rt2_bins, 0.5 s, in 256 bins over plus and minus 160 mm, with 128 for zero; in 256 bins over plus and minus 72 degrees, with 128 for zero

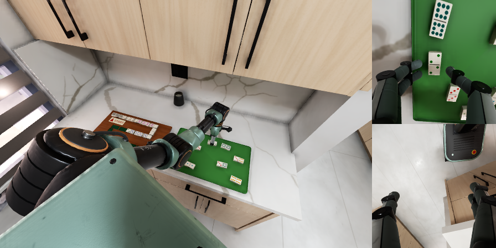R 228 -272 118, 0 -10 -100, 5 99 -10, 126, tips 0 -75 146, 12 74 147, -12 74 147. L 598 254 45, 0 0 -100, -91 -41 0, 43, tips 0 31 146, 12 -30 147, -12 -30 147. Base. Head 40 50. Camera 112 49 783, 49 42 -76, 64 -77 0

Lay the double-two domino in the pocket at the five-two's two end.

0 128 128 128 128 128 128 0 128 128 128 128 128 128 128 128 128 128 127 124 128 128 128 187 128 123 128 128 132 128 128 132 128 128 128 128 128 128
